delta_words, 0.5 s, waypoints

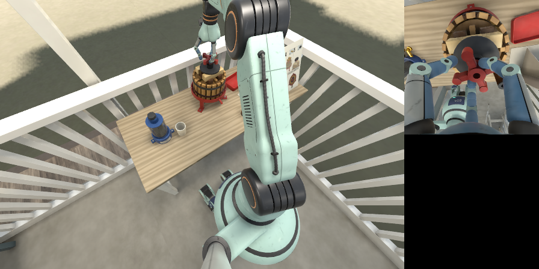R 31 421 660, -1 100 -1, 100 1 -8, 40, tips 0 -36 146, 21 10 147, -22 13 147. Base. Camera 714, 0 89 47, 100 0 0

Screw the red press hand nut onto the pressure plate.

R right 1 down 2 away 1 cw 3 close 16t500500500i493499499m508494498 B500500500
